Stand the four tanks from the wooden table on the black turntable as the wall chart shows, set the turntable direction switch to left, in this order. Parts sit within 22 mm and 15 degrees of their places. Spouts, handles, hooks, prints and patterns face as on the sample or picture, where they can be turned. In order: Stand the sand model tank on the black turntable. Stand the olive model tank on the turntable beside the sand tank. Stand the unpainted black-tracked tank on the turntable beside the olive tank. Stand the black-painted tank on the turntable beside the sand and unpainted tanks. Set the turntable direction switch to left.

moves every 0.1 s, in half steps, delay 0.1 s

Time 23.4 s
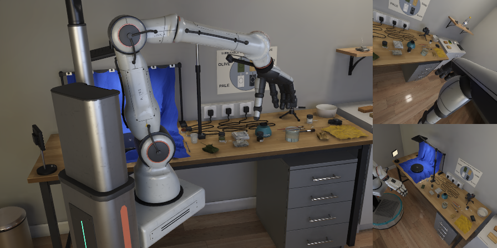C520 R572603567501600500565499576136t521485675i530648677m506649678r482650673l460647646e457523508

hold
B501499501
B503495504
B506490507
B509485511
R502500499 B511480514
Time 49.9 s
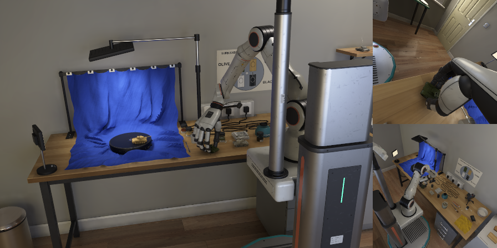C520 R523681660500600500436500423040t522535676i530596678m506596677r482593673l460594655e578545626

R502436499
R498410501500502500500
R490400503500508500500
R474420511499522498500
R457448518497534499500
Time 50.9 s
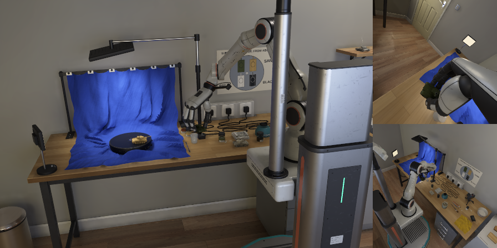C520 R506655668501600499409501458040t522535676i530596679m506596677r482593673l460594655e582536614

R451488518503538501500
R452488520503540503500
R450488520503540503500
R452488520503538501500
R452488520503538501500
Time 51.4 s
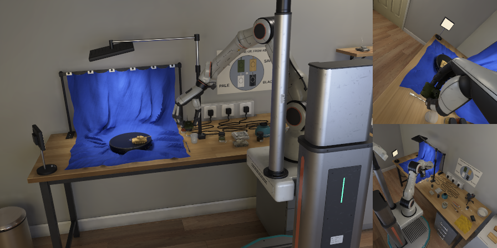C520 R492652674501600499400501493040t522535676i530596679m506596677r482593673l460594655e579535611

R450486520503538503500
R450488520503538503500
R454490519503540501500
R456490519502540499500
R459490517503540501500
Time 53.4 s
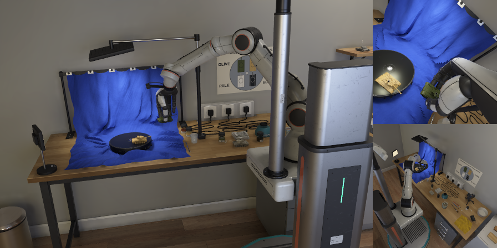C520 R462648688499600499475500597040t522535676i530596679m506596677r482593673l460594655e558545606

R496498501502512499500
hold
hold
hold
hold
B503507500
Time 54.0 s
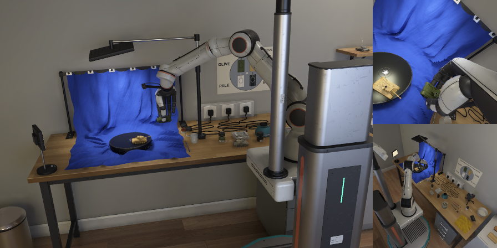C520 R461648688500600500480500598040t522535676i530596679m506596677r482593673l460594655e556546606

B510519500
Rt499512498i499492498m500499500r501497499 B517533500
B522543500
B524548499
B524548499
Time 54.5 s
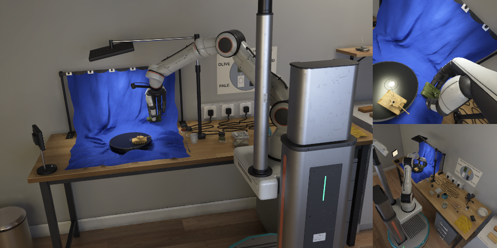C520 R442648694500600500480500598040t520535677i529596678m506597678r483591672l460594655e536546612

Rm500497499r500501500 B521542500
B516532500
B509518500
hold
Rt502511498
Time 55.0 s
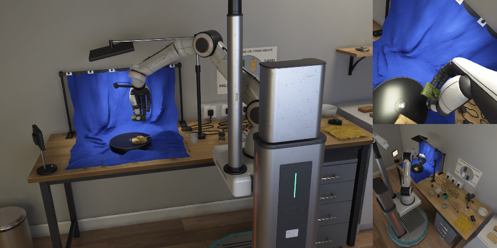C520 R427648699500600500480500598040t520535677i529596678m505597678r483592672l460594655e521546617

hold
hold
hold
hold
hold
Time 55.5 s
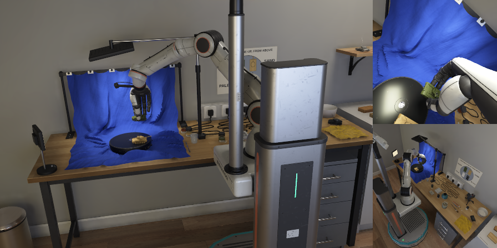C520 R427648699500600500480500598040t520535677i529596678m505597678r483592672l460594655e521546617

R498520492t503512498
R493544485
R496566487
R499570496
R502560499
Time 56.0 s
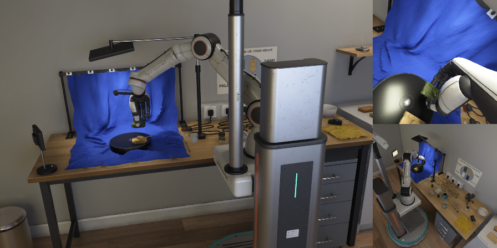C520 R426661697500600500480500598040t522535677i529596678m505597678r483592672l460594655e517551618

R502546499
R504530499
R504524499
R502512499
R501506497t501508498i500493498m500498499
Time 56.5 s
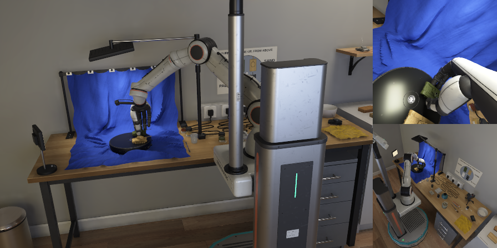C520 R426670697500600500480500598040t522535677i529596678m505597678r483592672l460594655e515554620

Rt500503500i500498500m500499500
Rt500499500i500501500m500501500l500501500
Rt500499500i500502500m500502500r500502500l500502500
Rt500499500i500502500m500503500r500503500l500503500
R502498499t500498500i500502500m500503500r500504500l500503500
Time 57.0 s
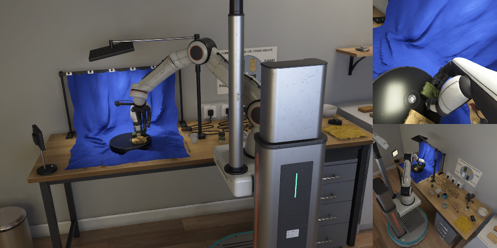C520 R426671697500600500480500598044t521533677i530598679m505598678r483593672l460596655e515554620

Rt500495500i500506500m500505500r500507500l500507500
Rt500494500i500507500m500506500r500511501l500512500
hold
hold
Rr500502500
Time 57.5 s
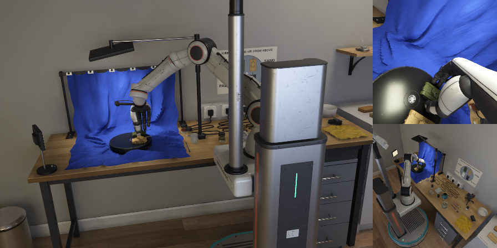C520 R426671697500600500480500598057t521527677i530606679m505606678r483605673l460609655e515554620

hold
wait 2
R502470499t500501500
R502440499
R506410498500502500500
R513402494499506498500
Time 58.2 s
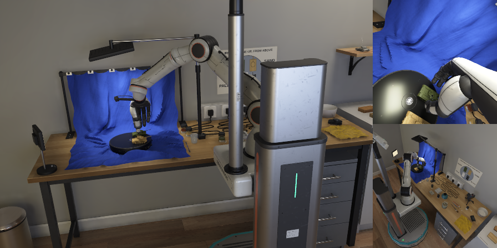C520 R426660697500600500481500598057t521528677i530606679m505606678r483606673l460609655e518550618

R532416488500516500500
R555442480500528500500
R570474477499534498500
R572492475499536498500t500498500i500501500m500502500r500502500l501502500
R574502474499538498500t500495500i500504500m500505500r500505500l501505500
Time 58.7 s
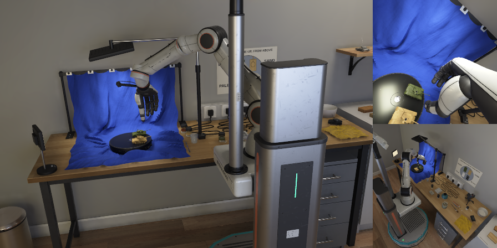C520 R438647693499600500502500600057t521528677i530606679m505606678r483606673l460609655e525542613

R574504474499540498500
R574504476499538498500
R574504476499538498500
R574502474499538498500
R574504474499538496500
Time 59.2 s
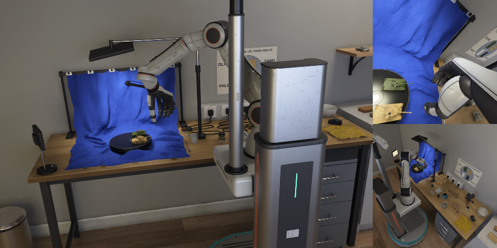C520 R459648686499600501540500591066t521523677i530610679m505611678r483611673l461614655e532536608

R574504474499538496500
R574504476499538498500
R574502476499538498500
R574504476497538499500
R574504474497538499500
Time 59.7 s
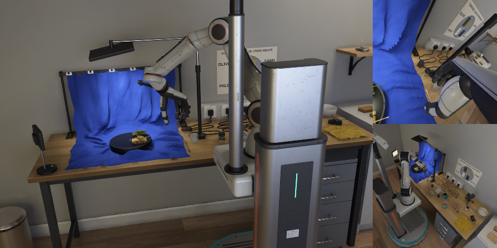C520 R478649679499600500570501572066t521523677i530610679m505611678r483611673l461614655e537533606

R574504476499538496500
R574504476499538496500
R574506476499538498500
R574504476499538498500
R574502476499538498500
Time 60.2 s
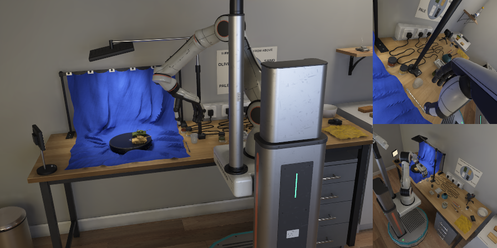C520 R498650673499600500590501543066t521523677i530610679m505611678r483611673l461614655e543530605

R574504476499538498500
R574504476499538498500
R574504476497540499500
R571504479497538499500
R572504481499538498500
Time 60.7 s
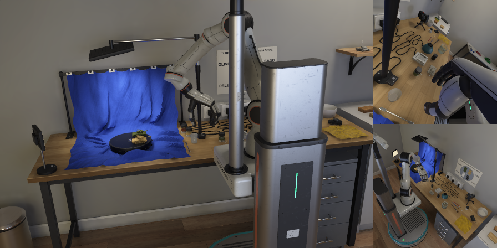C520 R517651667499600500600501508066t521523677i530610679m505611678r483611673l461614655e550527605

R572504481499538498500
R572504481499538498500
R568502484499538498500
R565502485499538498500
R563504488499536498500
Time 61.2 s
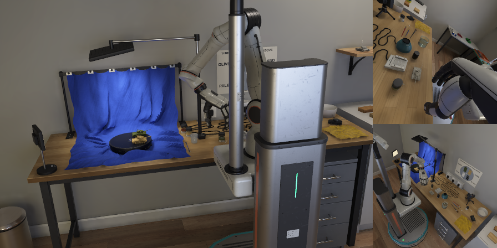C520 R536652662499600500596501472066t521523677i530610679m505611678r483611673l461614655e557526604

R556506492499536498500
R550506499497538499500
R542506501497538499500
R537504505499536498500
R530506509499536498500
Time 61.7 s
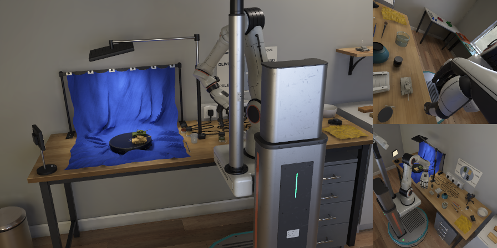C520 R548654662499600500580500440066t521523677i530610679m505611678r483611673l461614655e560526608

R524506515500536500500
R518506517500536500500
R516506518500536500500
R517508520501538497500
R516508518502538499500
